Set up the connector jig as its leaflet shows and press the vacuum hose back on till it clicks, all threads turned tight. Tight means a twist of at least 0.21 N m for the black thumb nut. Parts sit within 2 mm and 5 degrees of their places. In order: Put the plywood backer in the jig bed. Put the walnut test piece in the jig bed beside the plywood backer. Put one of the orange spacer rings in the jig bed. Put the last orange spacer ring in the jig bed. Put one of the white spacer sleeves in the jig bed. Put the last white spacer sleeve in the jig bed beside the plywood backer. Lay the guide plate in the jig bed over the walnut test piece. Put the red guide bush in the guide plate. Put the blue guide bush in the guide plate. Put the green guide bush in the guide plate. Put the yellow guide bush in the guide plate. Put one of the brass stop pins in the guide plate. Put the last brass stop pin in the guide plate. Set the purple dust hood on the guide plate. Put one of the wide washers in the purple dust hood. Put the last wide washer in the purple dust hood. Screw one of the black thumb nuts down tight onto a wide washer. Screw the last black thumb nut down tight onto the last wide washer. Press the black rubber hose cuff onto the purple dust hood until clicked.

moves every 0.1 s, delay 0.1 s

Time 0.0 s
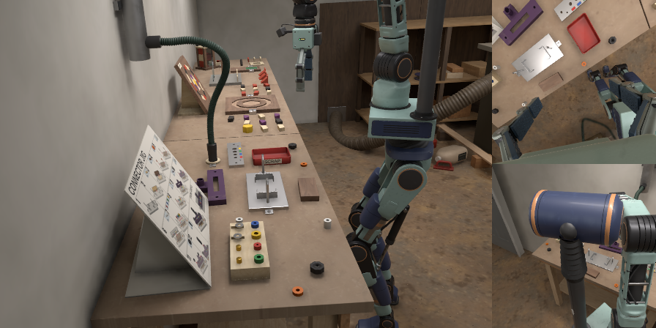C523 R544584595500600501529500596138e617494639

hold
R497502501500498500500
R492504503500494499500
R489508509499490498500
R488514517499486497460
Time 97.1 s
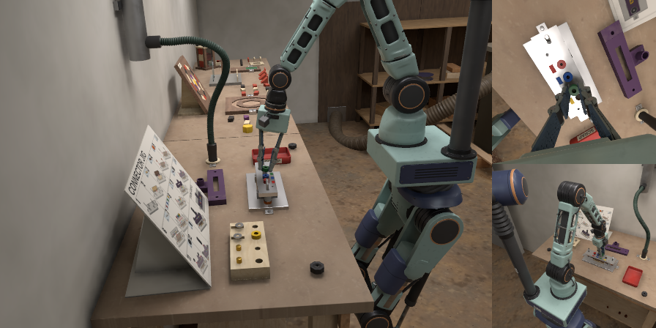C523 R511638564483598503403483516020e577500558

R500503500
R500502500
R500502500
R500502500
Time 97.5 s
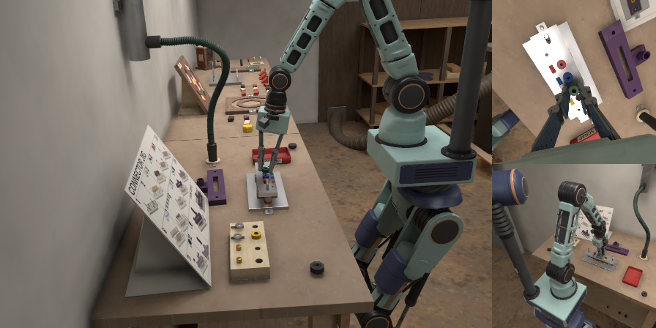C523 R511639564483598503403483516020e576501558

R500502500
R501502500
R500502500499501496500
R499502500499501492500
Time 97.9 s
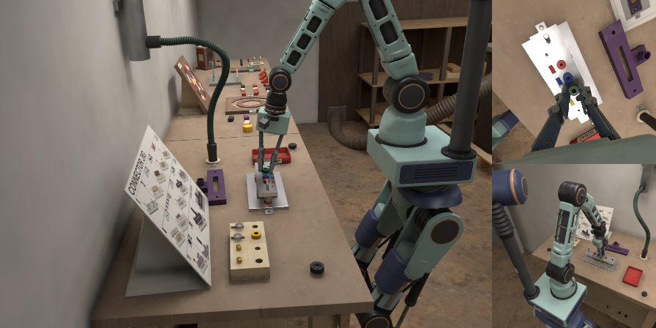C523 R511640564483598503403482516020e576501558

R497502500499500491500
R498500500499499492500
R498500500499500494500
R498502500499500495500
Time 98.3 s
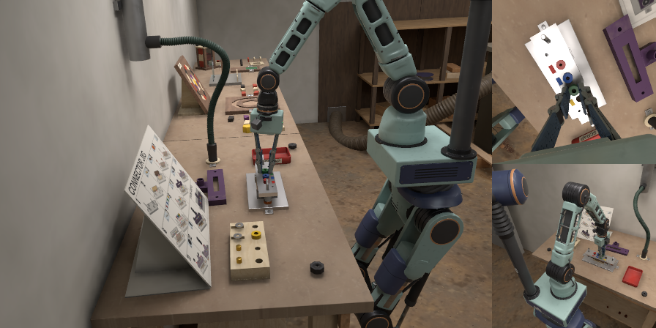C523 R510640564495600501402495517020e570504559

hold
hold
R500500500
hold
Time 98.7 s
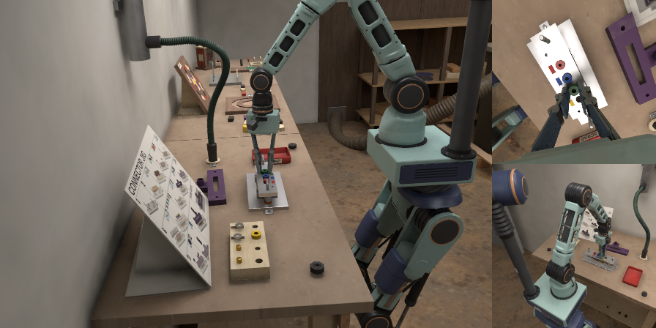C523 R509641564500600500401500517020e568505560

hold
R500502500
R500504500
hold
R500501500500500500510
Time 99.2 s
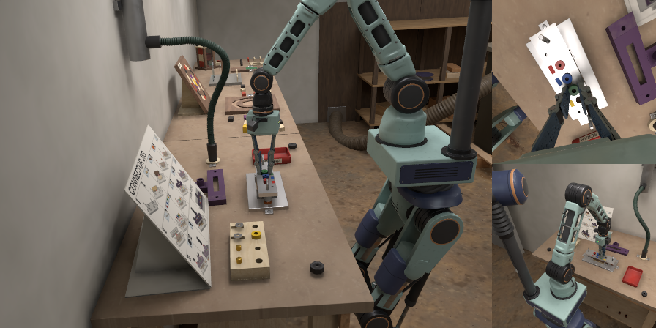C523 R509642564499600500401499517020e567505560

R500501500500500500509
hold
hold
R500499500
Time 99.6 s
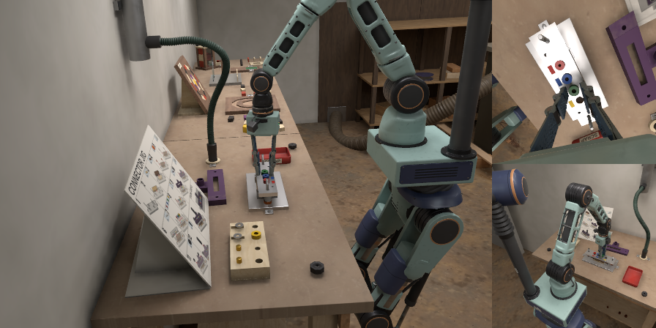C523 R509642564500600500401500517030e567506560

R500494500
R500487500
R500483499500501500500
R500482494500502500500
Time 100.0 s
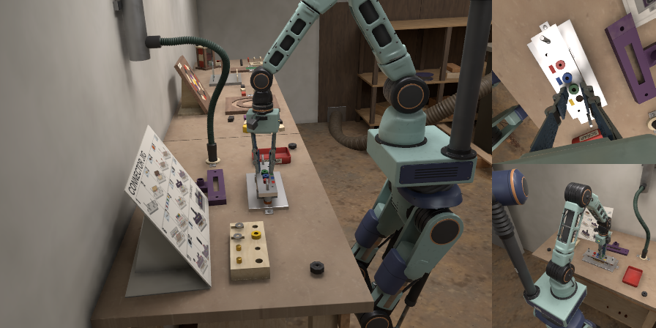C523 R509639564499600500401499517030e569504560

R499482480500506499500
R498484466500511499507e508496482
R496488455500515500500
R496493449500518500500
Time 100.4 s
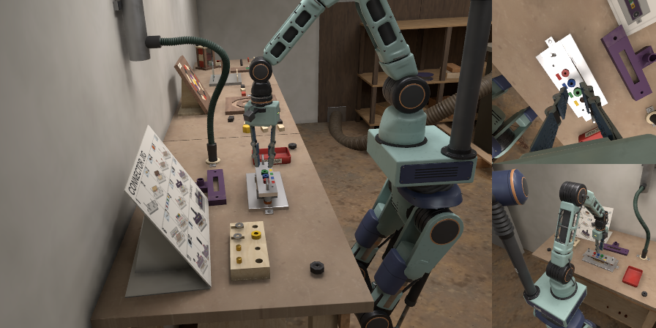C523 R509632559500600500403500523030e573502556

R497497447500519500500
R497499447500518500500
R496500445500518500500
R497501446499519500500
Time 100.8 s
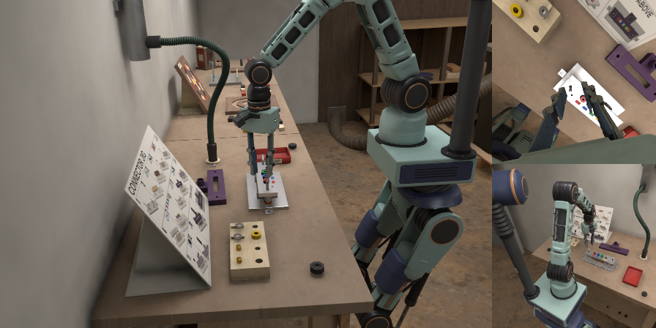C523 R506629533499600501414499551037e573503546

R497502446499519500500
R497503446499518500500
R496504446500518500500
R496505447500519500500
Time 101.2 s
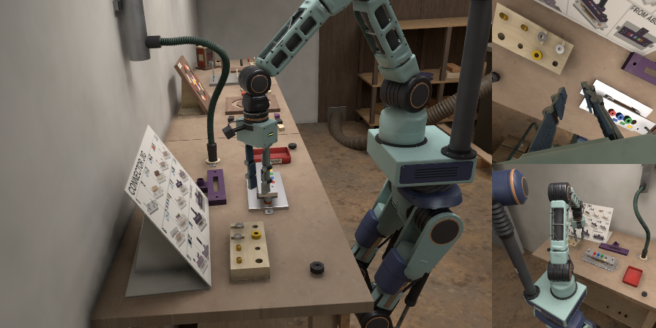C523 R504630513500600501429499571037e569508535

R497507450499518500500
R497509454499516500500
R498510469499511501500
R499510482499506501500
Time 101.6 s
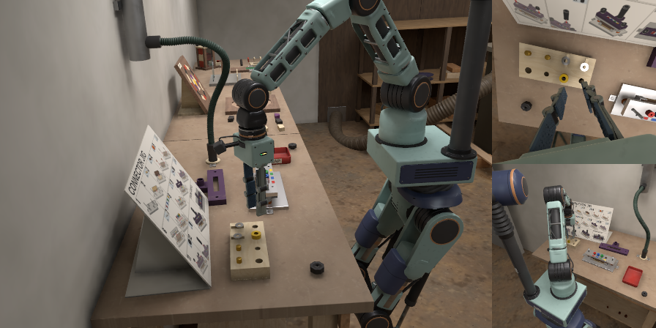C523 R501633488500600501453499588037e565515522

R499506493
R499502498
hold
R500499500500500500500
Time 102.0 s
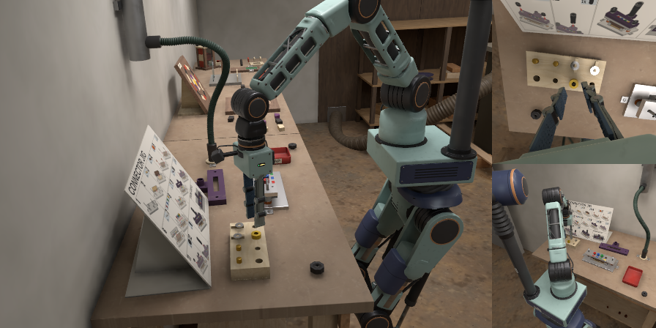C523 R500636483499600501458499591037e564518519

hold
hold
R500511501500501500500
R500521500500502500500
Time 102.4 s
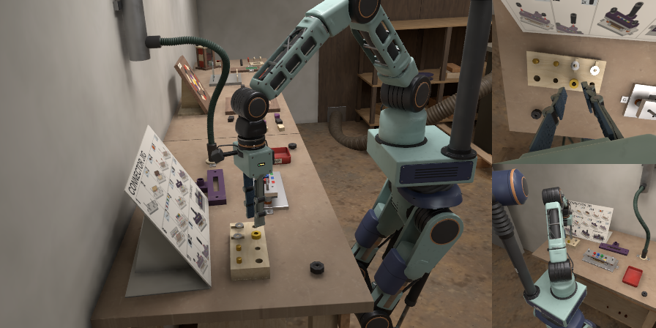C523 R500636483499600501458499591037e564518519

R500525500
R500521500500501500500
R500514500
R500507500499500500479
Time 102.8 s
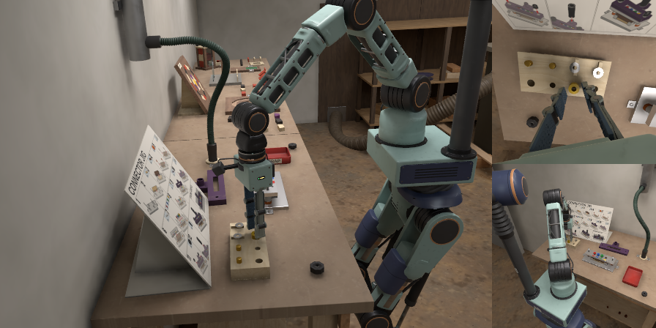C523 R500645483500600501460499592037e561522517

R500503500500499500500
R500501501500498500500
R500500500500498500500
hold
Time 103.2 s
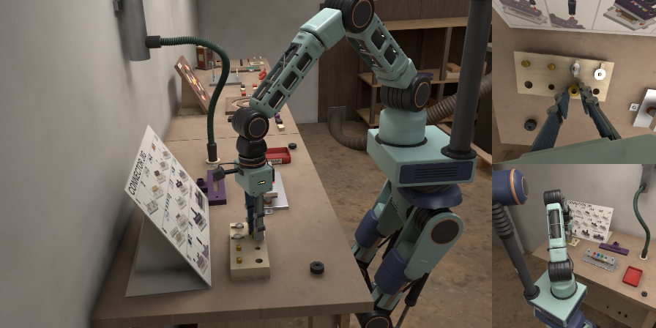C523 R500647483500600501459499591023e560522516

hold
hold
R500500500500500500490
hold
hold
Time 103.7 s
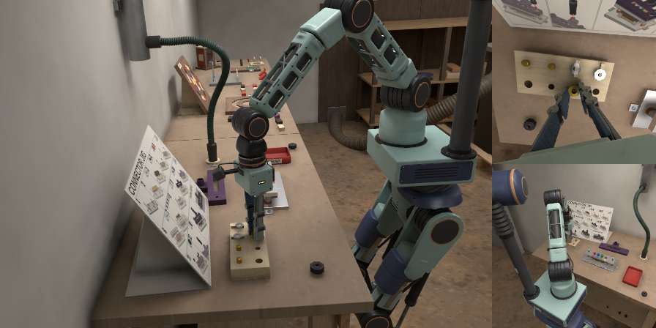C523 R500647483500600501458499591022e560522516

R500496500
R500491500
R500485500
R500480501
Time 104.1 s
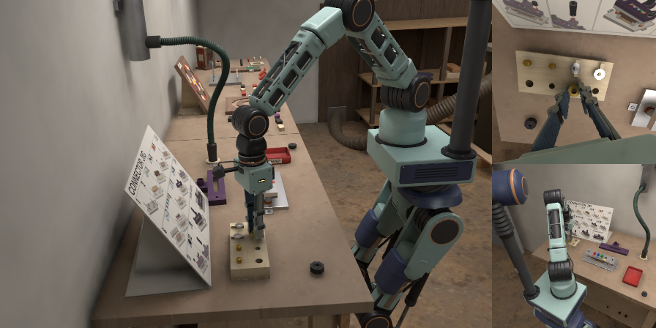C523 R500645483500600501458499591022e561522517

R501479507500498500500
R502480516501495500500
R502482530502491501500e511483515
R503484542502487501500e513480521
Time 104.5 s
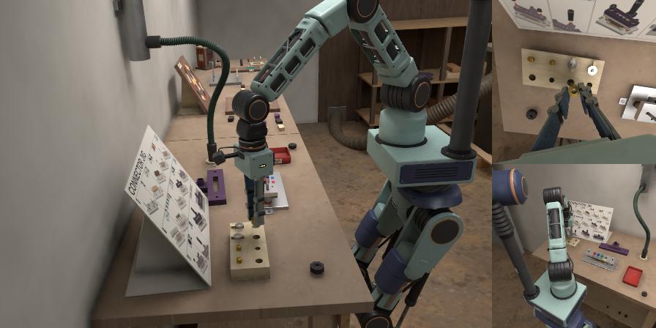C523 R500638485499600501456499590022e564517521

R503487548502485501500
R503490550503484502500
R504493550503484502500
R504494551503484502500
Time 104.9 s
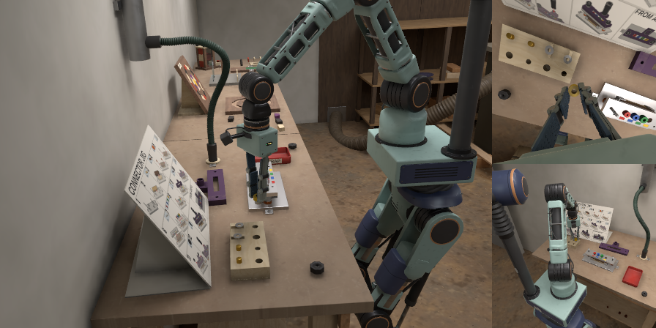C523 R503631506496600504437495577022e570508531

R503495550503485502500
R503496550502485502500
R504497551502484502500
R504498552502484502500
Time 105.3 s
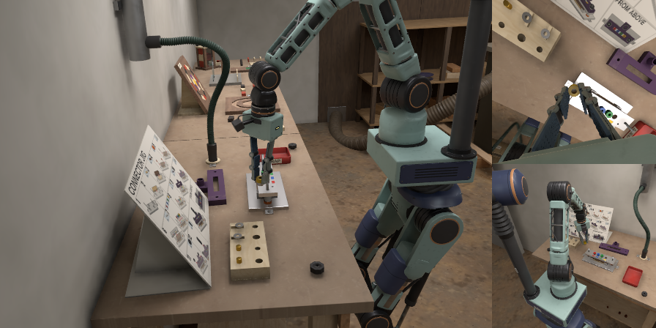C523 R505629528492600505420490560022e576502542

R503500551502484502500
R503501549502484503500
R503504549502484503500
R504508548502485503500
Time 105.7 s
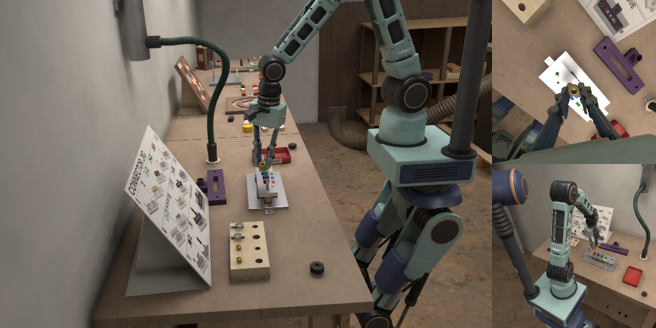C523 R508628548488599505410487541022e581499552

R503514543501487502500
R502517534501489502500
R501517520501493501500
R501515508
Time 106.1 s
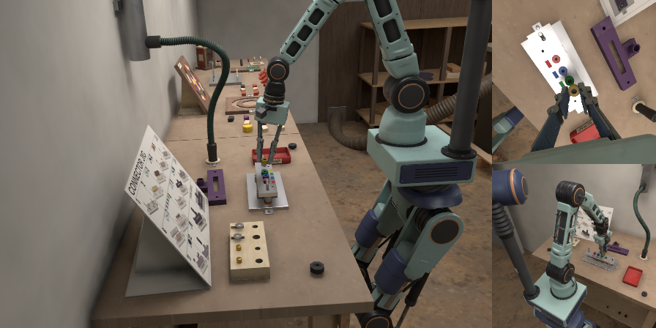C523 R510634569483598503403483519022e580499560

R501509502
hold
hold
hold
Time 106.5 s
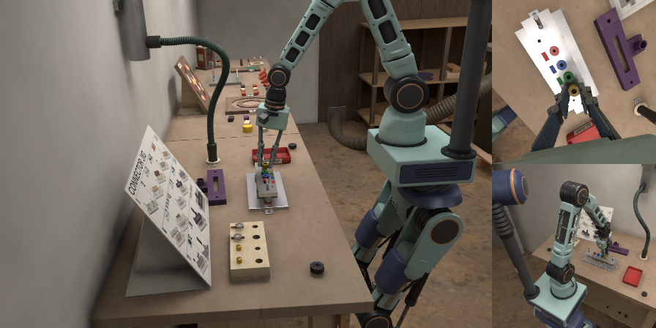C523 R511638571483598503403482517022e577500561

R499502501
R498503501
R499503500
R500502500
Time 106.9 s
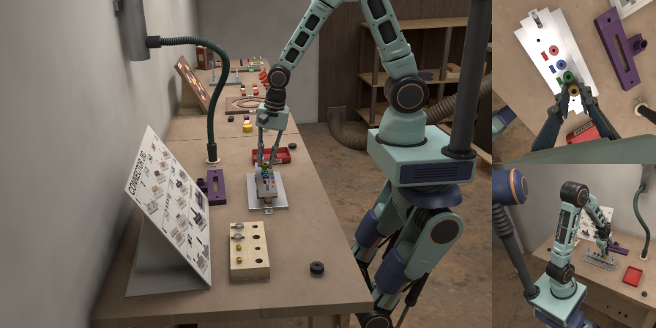C523 R510639572483598503403482517022e576501561

R500502500
R500502500
R500502500
R501502500
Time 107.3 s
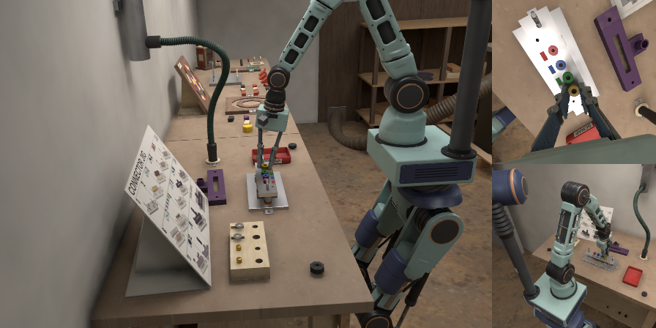C523 R510640572483598503403482517022e575501561

R500502500499500496500
R499502500499500492500
R497502500499500490500
R497500500499500491500
